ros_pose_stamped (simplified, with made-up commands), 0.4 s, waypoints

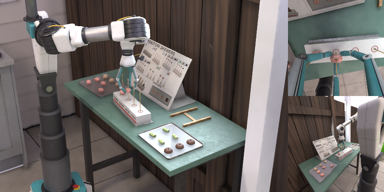R 411 -120 113, 0 -1 -100, -54 -84 1, 26, tips 0 -19 199, 17 10 199, -17 10 200. Base. Camera -357 -2137 1156, 35 82 -45, 92 -40 -1
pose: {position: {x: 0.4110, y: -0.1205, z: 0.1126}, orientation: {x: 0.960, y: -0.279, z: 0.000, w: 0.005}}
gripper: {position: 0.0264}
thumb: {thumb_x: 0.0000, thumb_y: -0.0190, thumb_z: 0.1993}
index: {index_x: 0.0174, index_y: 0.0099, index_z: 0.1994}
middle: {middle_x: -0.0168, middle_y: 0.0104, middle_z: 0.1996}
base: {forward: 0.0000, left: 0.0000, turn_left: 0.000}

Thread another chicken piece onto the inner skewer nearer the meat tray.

pose: {position: {x: 0.4111, y: -0.1201, z: 0.0702}, orientation: {x: 0.960, y: -0.279, z: 0.002, w: 0.003}}
gripper: {position: 0.0114}
thumb: {thumb_x: 0.0000, thumb_y: -0.0140, thumb_z: 0.1983}
index: {index_x: 0.0099, index_y: 0.0074, index_z: 0.1974}
middle: {middle_x: -0.0083, middle_y: 0.0061, middle_z: 0.1971}
base: {forward: 0.0000, left: 0.0002, turn_left: 0.000}
